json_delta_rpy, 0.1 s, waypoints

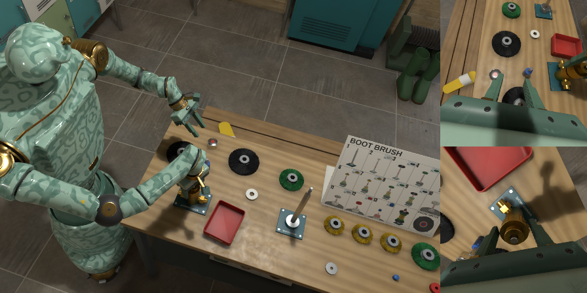R 524 41 873, 0 2 -100, -45 -89 -2, 64. L 464 261 931, 63 -10 -77, -16 -99 0, 42. Base. Camera 741 -520 1994, -13 56 -82, 95 31 6

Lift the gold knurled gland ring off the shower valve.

{"right": {"position": {"x": 0.9, "y": 0.4, "z": 0.7}, "rotation": {"roll": -0.2, "pitch": 0.3, "yaw": -15.2}}, "left": {"position": {"x": 1.0, "y": -0.2, "z": 0.2}, "rotation": {"roll": 0.0, "pitch": 0.2, "yaw": 0.4}}, "base": {"forward": 0.2, "left": -0.4, "turn_left": 0.0}}
